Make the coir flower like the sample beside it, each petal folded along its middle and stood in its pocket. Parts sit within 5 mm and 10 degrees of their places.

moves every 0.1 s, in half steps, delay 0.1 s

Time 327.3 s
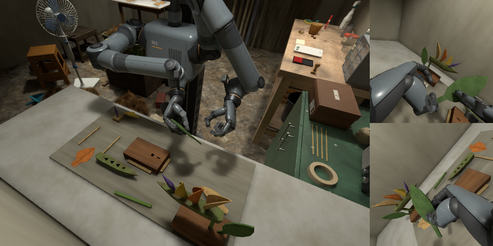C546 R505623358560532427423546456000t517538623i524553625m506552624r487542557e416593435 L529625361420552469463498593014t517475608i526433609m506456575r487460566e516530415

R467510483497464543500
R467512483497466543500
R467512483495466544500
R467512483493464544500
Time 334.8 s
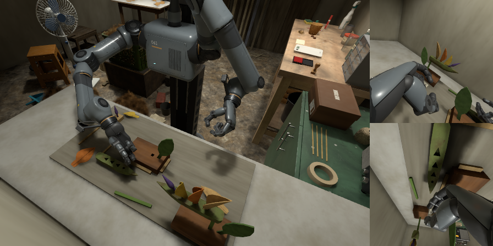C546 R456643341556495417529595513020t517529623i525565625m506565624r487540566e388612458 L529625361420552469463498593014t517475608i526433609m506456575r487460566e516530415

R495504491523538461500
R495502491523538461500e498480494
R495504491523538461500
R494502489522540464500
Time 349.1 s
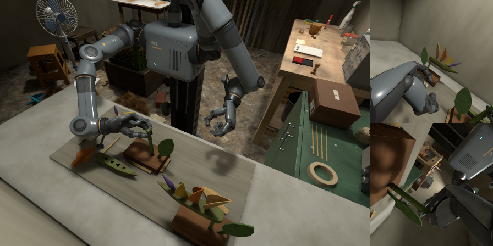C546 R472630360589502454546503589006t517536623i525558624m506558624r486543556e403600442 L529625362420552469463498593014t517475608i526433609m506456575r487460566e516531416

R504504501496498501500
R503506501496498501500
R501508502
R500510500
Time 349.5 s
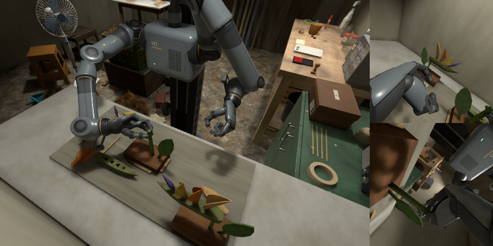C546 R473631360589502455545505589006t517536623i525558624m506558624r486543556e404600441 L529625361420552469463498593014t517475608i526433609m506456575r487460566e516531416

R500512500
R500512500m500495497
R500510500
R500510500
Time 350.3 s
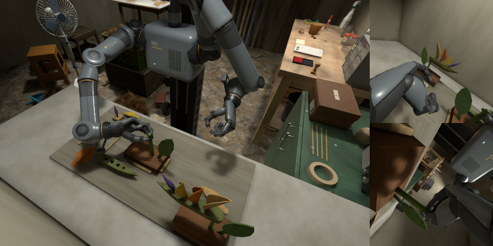C546 R473635360589502455545505589006t517536623i525558624m506558624r486543556e405603441 L529625361420552469463498593014t517475608i526433609m506456575r487460566e516531416

R501508502
R501506502
R500502500
hold
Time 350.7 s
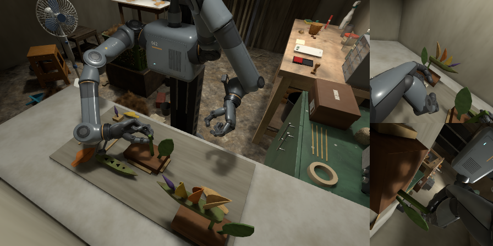C546 R473637360589502455545505589006t516536623i525558624m506558624r486543556e406605441 L529625362420552469463498593014t517475608i526433609m506456575r487460566e516531416

hold
Rt502508497i500495498m500497499
Rt501500500i500499500m500499500
Rt500499500i500501500m500501500
Rt500499500i500502500m500502500
Rt500499500i500502500m500503500
Rt500498500i500503500m500503500
Rt500491500i501508500m500509500r500498504
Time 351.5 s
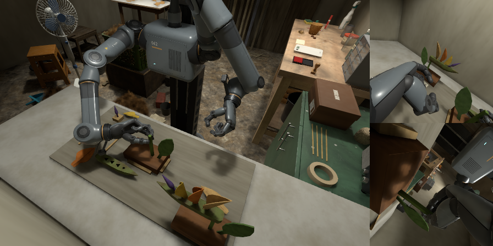C546 R473638360589502455545505589011t516533623i525561625m506561624r486543556e406605441 L529625361420552469463498593014t517475608i526433609m506456575r487460566e516531416

Rt501486500i501513500m500514500r500497506
Rt501483500i502516500m500517501r500498508
Rm500511501
Rr500500504
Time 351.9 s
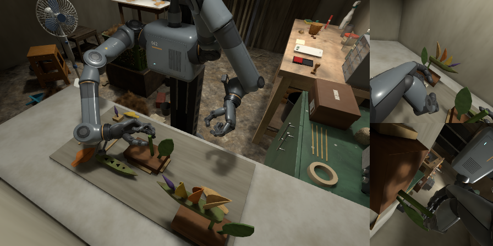C546 R473638360589502455545505589038t517520624i526574625m506575624r487540562e406605441 L529625362420552469463498593014t517475608i526433609m506456575r487460566e516531416

Rm500501500
hold
Rr500500501
hold
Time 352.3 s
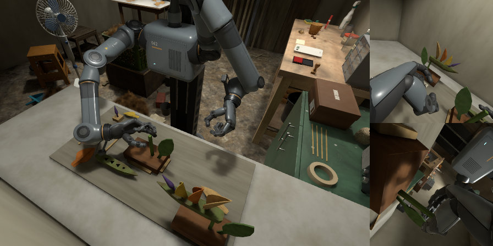C546 R473637360589502455545505589049t517514624i527580625m506580625r487540566e406605441 L529625361420552469463498593014t517475608i526433609m506456575r487460566e516531416

hold
hold
hold
R493490504
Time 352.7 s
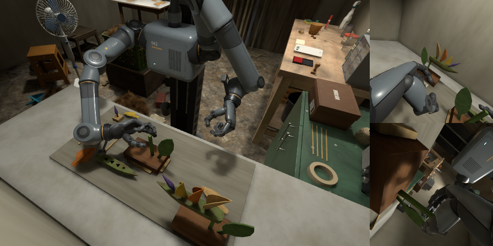C546 R473637360589502455545505589050t517513624i527580625m506580625r487540567e406605441 L529625361420552469463498593014t517475608i526433609m506456575r487460566e516531416

R482474510
R472470511505508503500
R470478510517524507500
R471488507526538508500e428454551
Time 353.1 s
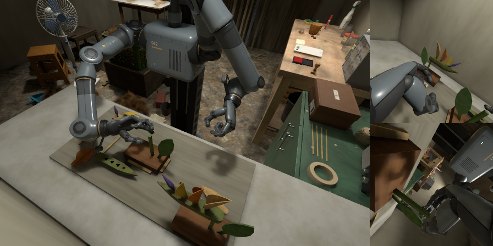C546 R469633361588504453547504588050t517513624i527580625m506580625r487540567e401601443 L529625361420552470463498593014t517475608i526433609m506456575r487460566e516531416

R476496504530544509500e437456552
R479504500534548508500e447466551 Le502498499
R482508497535548505500
R482508497534548502500
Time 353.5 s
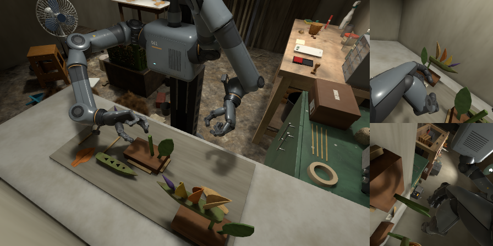C546 R463633361568522430573490568050t517513624i527580625m506580625r487540567e387592455 L529625362420552470463498593014t517475608i526433609m506456575r487460566e516530415

R482506495534548500500
R482508495535548499500
R484506495535548497500
R484506495534548495500
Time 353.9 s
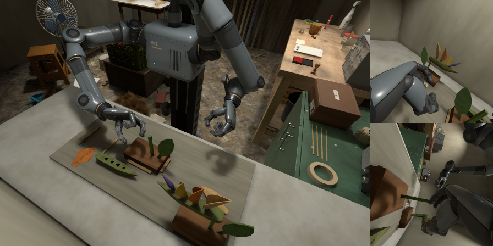C546 R458635359540542419592477532050t517513624i527580625m506580625r487540567e380589463 L529625362420552470463498593014t517475608i526433609m506456575r487460566e516530416

R483508493534548493500
R482508491531550492500
R480508492531550492500
R480508492530550490500
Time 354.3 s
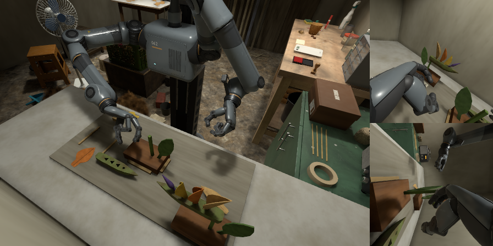C546 R454637358512562422594469490050t517513624i527580625m506580625r487540567e377595469 L529625362420552470463498593014t517475608i526433609m506456575r487460566e516530416

R480508492530550488500
R480508490528550489500
R480508490529552491500
R480508490527552491500
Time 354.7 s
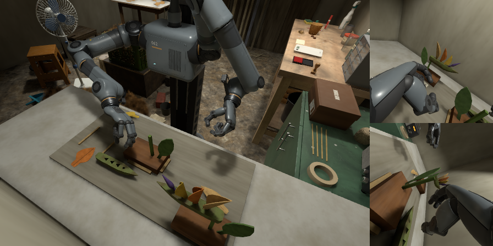C546 R449640356492578438580468449050t517513624i527580625m506580625r487540567e379608469 L529625362420552469463498593014t517475608i526433609m506456575r487460566e516530416

R480508490524552490500
R479510488524554490500
R479510488523554493500
R480510490522554495500
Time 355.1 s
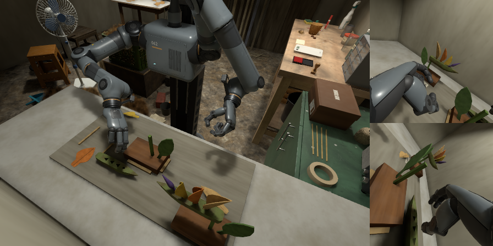C546 R443642355479590461550476417050t517513624i527580625m506580625r487540567e384612463 L529625362421552469463498593014t517475608i526433609m506456575r487460566e516530416

R478510490520556496500
R477508488518556496500e538490456
R477510488518558498500e542486455
R477510488515556501500
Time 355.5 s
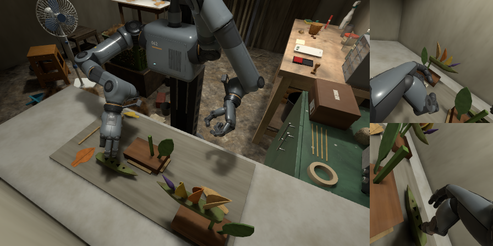C546 R438645353472595486510489401050t517513624i527580625m506580625r487540567e391612454 L529625362421552469463498593014t517475608i526433609m506456575r487460566e516530416

R478510490514552504500
R479510492512548505500
R483508493508542506500
R486514496504530507500
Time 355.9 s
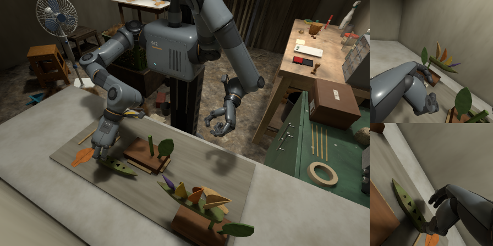C546 R433647352470595509470499405050t517513624i527580625m506580625r487540567e401610445 L529625361421552469463498593014t517475608i526433609m506456575r487460566e516530416

R489524499502516506500
R492524501501506502500
hold
R500502500500500500500
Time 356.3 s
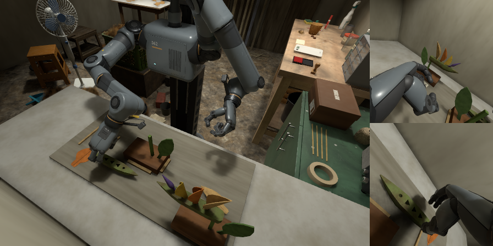C546 R431651352469594516455500411050t517513624i527580625m506580625r487540567e406611443 L529625361420552469463498593014t517475608i526433609m506456575r487460566e516530416

hold
hold
hold
R497518503
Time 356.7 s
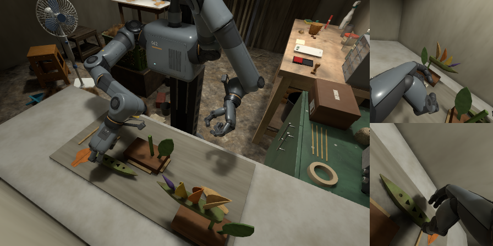C546 R431651352469594516455500411050t517513624i527580625m506580625r487540567e406612443 L529625361420552469463498593014t517475608i526433609m506456575r487460566e516530416

R494536506
R492546507
R491548505e494514508
R493538504
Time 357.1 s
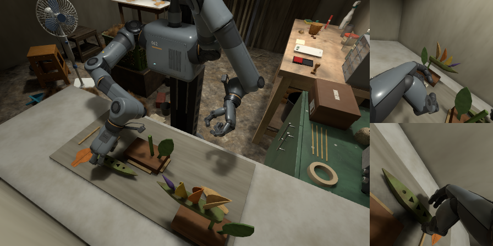C546 R430658353469594516455500411050t517513624i527580625m506580625r487540567e406615444 L529625362420552469463498593014t517475608i526433609m506456575r487460566e516530416

R495526504499500498500
R498514501
hold
R500500500
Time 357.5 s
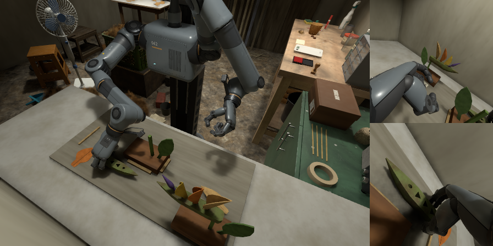C546 R429664353470594515455500411050t517513624i527580625m506580625r487540567e405617445 L529625362420552469463498593014t517475608i526433609m506456575r487460566e516530416

hold
Rt500503500i500497500m500497500
Rt500505500i500495500m500495500
Rt500505500m500495500
Rt500504500i500495500m500495500
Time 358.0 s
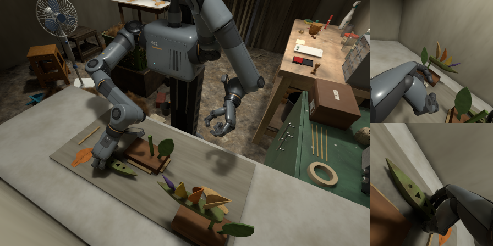C546 R429664353470594515455500410043t517517624i526576625m506576625r487540567e405617445 L529625361420552469463498593014t517475608i526433609m506456575r487460566e516530416

Rt500504500i500495500m500495500
Rt500504500i500495500m500495500
Rt500504500i500495500m500495500
Rt500504500i500495500m500495500
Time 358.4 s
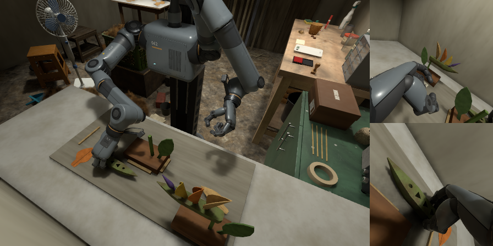C546 R429664353470594515455500410033t517521624i526571625m506570625r487540567e405617445 L529625361420552469463498593014t517475608i526433609m506456575r487460566e516530416

Rt499500500i500499500m500499500
Rt500506499i500498500m500498499r500500499
Rt501512498i500496499m500496498r500500497
Rt501515496i500494498m500493497
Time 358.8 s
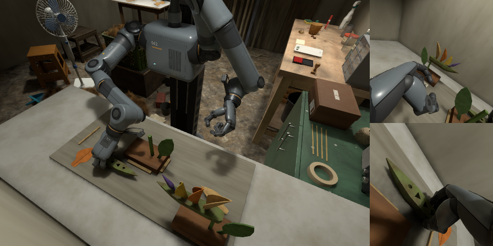C546 R429664353470594515455500410030t517522624i526569625m506568625r487540566e405617445 L529625361420552469463498593014t517475608i526433609m506456575r487460566e516530416

Rt501513497r500500497
R500496500t501514497i499492498m500492498r500500497
R500490500r500500497
R500482500r500500497
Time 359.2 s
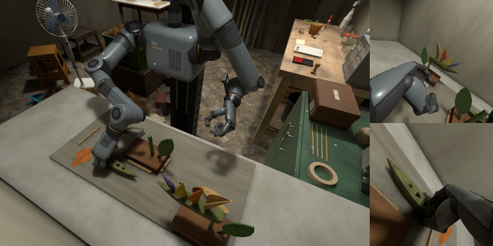C546 R429664353470594515455500410025t517525623i525567624m506567624r487540562e405617445 L529625361420552469463498593014t517475608i526433609m506456575r487460566e516530416

R500476500r500500497
R500478500
R501484502r500501498
R501492502
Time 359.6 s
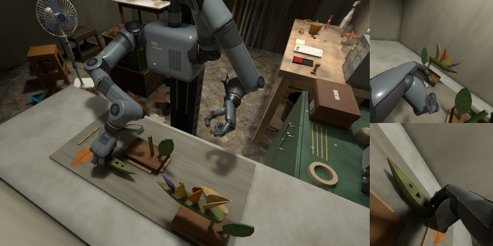C546 R429659353470594515455500410024t517526623i525567624m506566624r487540559e404615445 L529625362420552469463498593014t517475608i526433609m506456575r487460566e516530416

hold
Rr500501499
hold
R498496501501498502500
R491482505503490503500
R484464509509480503500
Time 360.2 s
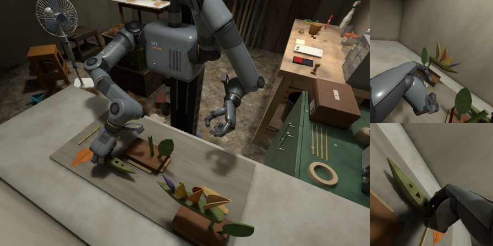C546 R429658353469594515456500410024t517526623i525567624m506566624r487542557e404615445 L529625361420552469463498593014t517475608i526433609m506456575r487460566e516530416

R483446514516466505500
R484436516521456506500
R492436515526452502500e473454509
R502440514527450498500e480454504
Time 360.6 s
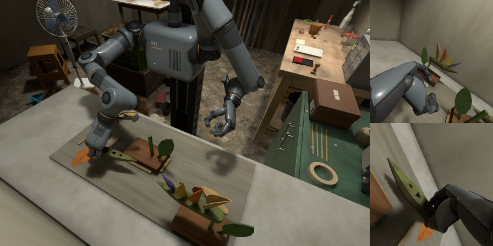C546 R425648356462591517478509403024t517526623i525567624m506566624r487542557e398609447 L529625361420552470463498593014t517475608i526433609m506456575r487460566e516530416

R510448511527450493500
R514456510528450489500
R517462507524450484500
R519468507520450479500
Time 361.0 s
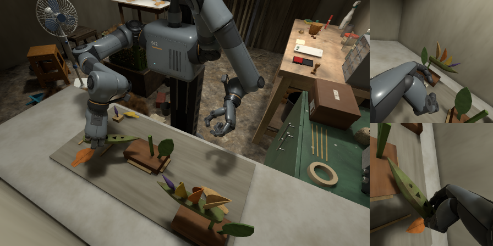C546 R426636359458588520516529406024t517526623i525567624m506566624r487542557e395600447 L529625361420552469463498593014t517475608i526433609m506456575r487460566e516530416

R516470505515450474500
R512472505510450472500
R508472506503450472500
R508470506498448473500
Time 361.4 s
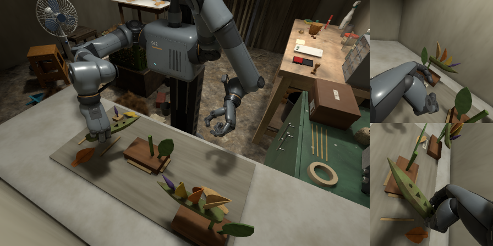C546 R430630360467593517555533423024t517526623i525567624m506566624r487542557e395599447 L529625361420552469463498593014t517475608i526433609m506456575r487460566e516530416

R510472505496448474500
R512474505495448477500
R516476505491446480500
R521478506490446482500
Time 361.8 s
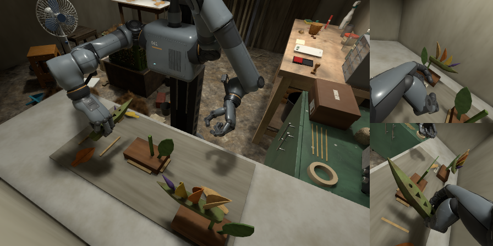C546 R433624360482598504586518451024t517526623i525567624m506566624r487542557e394600448 L529625362420552469463498593014t517475608i526433609m506456575r487460566e516530416

R525480505491444484500
R527482504491444484500
R531486505489444487500
R533490504490444489500
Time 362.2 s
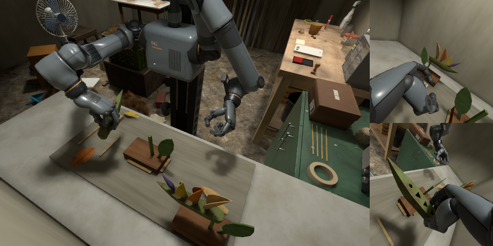C546 R439620361496600491599503491024t517526623i525567624m506566624r487542557e398600445 L529625362420552469463498593014t517475608i526433609m506456575r487460566e516530416

R537490505491444490500
R539492504489444493500e540478474
R543494503489444493500e546476475
R545496504489444493500e552476473
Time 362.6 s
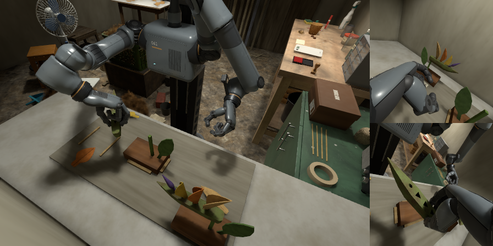C546 R447618362509598484594497533024t517526623i525567624m506566624r487542557e406597440 L529625361421552469463498593014t517475608i526433609m506456575r487460566e516530416

R547500504490442495500e559472475
R549502503491444497500e562460476 Le501500502
R549502501491448497500e565452481
R546502500491452497500e573456485
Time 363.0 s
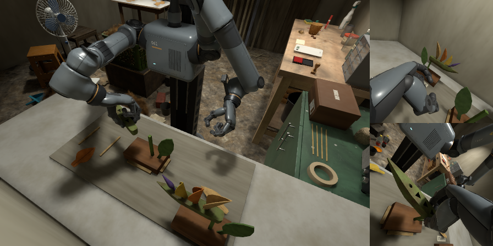C546 R458618363520597483572497570024t517526623i525567624m506566624r487542557e419591434 L529625361421552469463498593014t517475608i526433609m506456575r487460566e516530416

R542504499491460497500e573464487
R535508497493468498500e578468494
R520514498496480499500e554484497
R509520501498490501500e517500501
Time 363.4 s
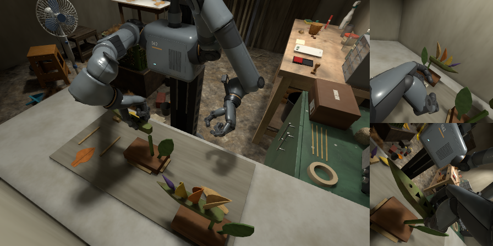C546 R467619362527595485547501588024t517526623i525567624m506566624r487542557e435582432 L529625362421552469463498593014t517475608i526433609m506456575r487460566e516530416

R500516500e503506501
R498504501e498502501
Re496500501
hold
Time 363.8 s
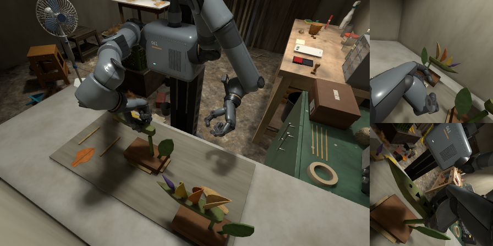C546 R469622362528595485543502590024t517526623i525567624m506566624r487542557e437582431 L529625361421552469463498593014t517475608i526433609m506456575r487460566e516530416

hold
R500500500
R497504499
R496508499
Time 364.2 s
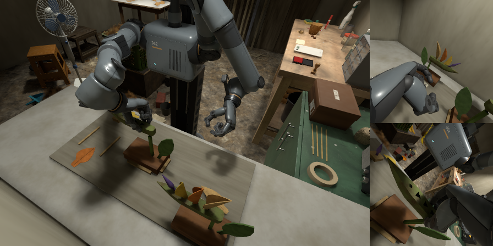C546 R469622362528595485543502590024t517526623i525567624m506566624r487542557e437582431 L529625361420552469463498593014t517475608i526433609m506456575r487460566e516530416

R496510501499502498500
R498510501
R498510501
R500510500
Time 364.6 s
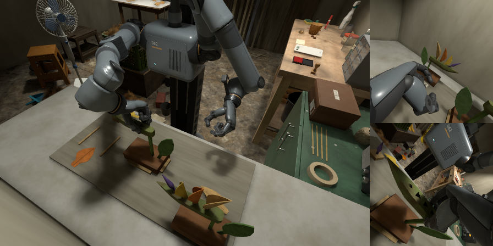C546 R468624362528595485544502590024t517526623i525567624m506566624r487542557e434584431 L529625361420552469463498593014t517475608i526433609m506456575r487460566e516530416

R500510500
R500510500
R500510500
R500512500
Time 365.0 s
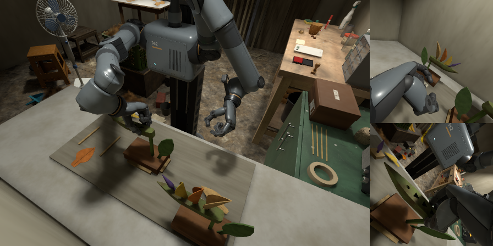C546 R468626362529595484544502590023t517526623i525567624m506565624r487542557e434585431 L529625362420552469463498593014t517475608i526433609m506456575r487460566e516530416

R500514500
R500516500
R501518497
R501516497
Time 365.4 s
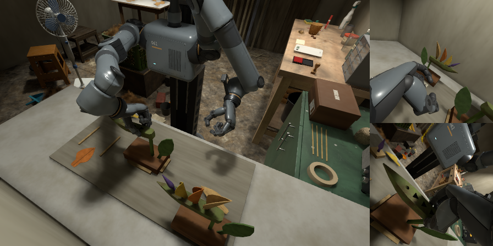C546 R468627362529594484544502590026t517524623i525567624m506566624r487542557e433587431 L529625362420552469463499593014t517475608i526433609m506456575r487460566e516530416

R501520497503500501500
R499502496500500500500t503515497i500494499m500494499r500501499
R503500497500500500500t502516497
R503504497
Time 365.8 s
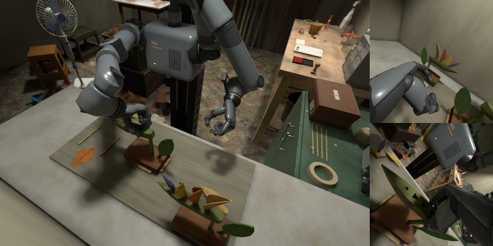C546 R467627363529594484544502590028t517522624i525568624m506567624r486542557e433586431 L529625362420552469463499593014t517475608i526433609m506456575r487460566e516530416

Rt501515497i499492498m500492498
hold
hold
hold
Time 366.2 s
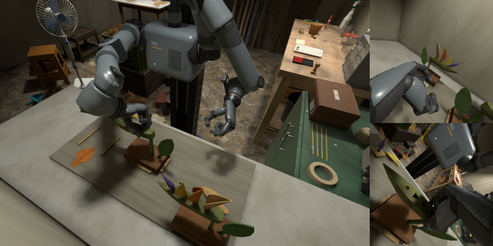C546 R468627362529594484543502590028t517523624i525568625m506567625r486543556e433587431 L529625362420552469463499593014t517475608i526433609m506456575r487460566e516530416

R501508497503500501500
R502512499
R502516499
R502520499
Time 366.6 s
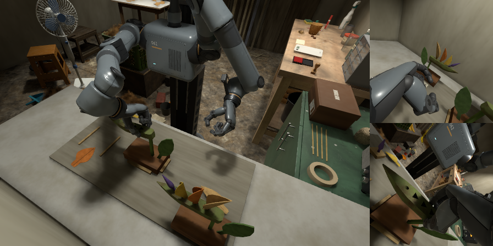C546 R468627362529595485543501590028t517522624i525568625m506567625r486543556e434586431 L529625362420552469463499593014t517475608i526433609m506456575r487460566e516530416

R501524497
R503526497
R501502496500500500500
R504502494
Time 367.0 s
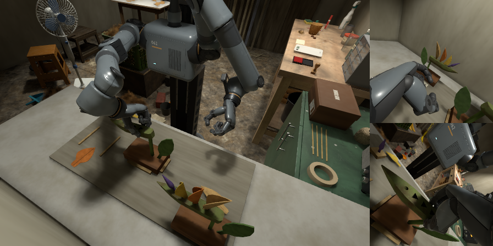C546 R467628363529594484544502590028t516522623i525567624m506567624r486543556e433587431 L528624362420552469463499593014t517475608i526433609m506456575r487460566e516530416

hold
hold
hold
hold
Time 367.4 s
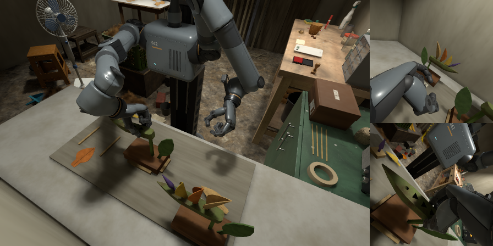C546 R468627362529594484543502590028t516522624i525567624m506567624r486543556e433587431 L529625362420552469463499593014t517475608i526433609m506456575r487460566e516530416

R501506497503500501500
R503508497503500503500
R505512496504500507500
R506514498504502507500
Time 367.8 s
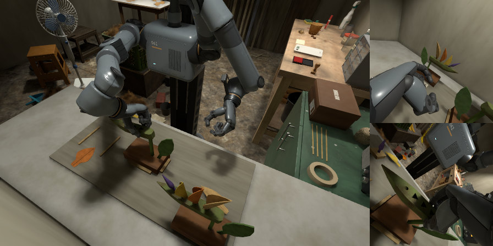C546 R468628362528595485543501590028t516522624i525568624m506567624r486543556e435586431 L529625362421552469463499593014t517475608i526433609m506456575r487460566e516530416

hold
R501514497503500501500
hold
hold
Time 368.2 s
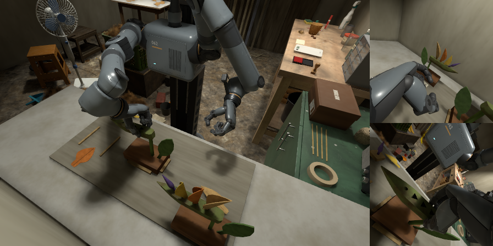C546 R468628362525596486544501590028t516522624i525567624m506567624r486543556e441584431 L529625362420552469463499593014t517475608i526433609m506456575r487460566e516530416

hold
Re496512499
R497514499 L501502497 B500500502
R496514501503502501500 L506502498 B501500506
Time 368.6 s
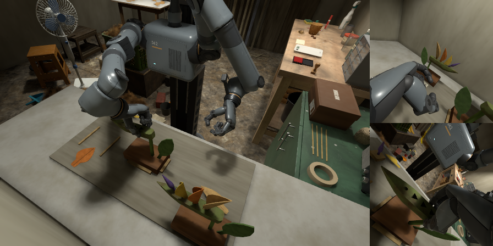C546 R468628363525596486544501590028t516522624i525567624m506567624r486543556e441584431 L529625362420552469463499593014t517475608i526433609m506456575r487460566e516530416

R495514504 L510502499500498500500 B502500510
R493514504502502499500 L515502500500496500500 B502500514
R491514505502504499500 L517502501500496500500 B502500517
R490514507 L517502501 B503500520
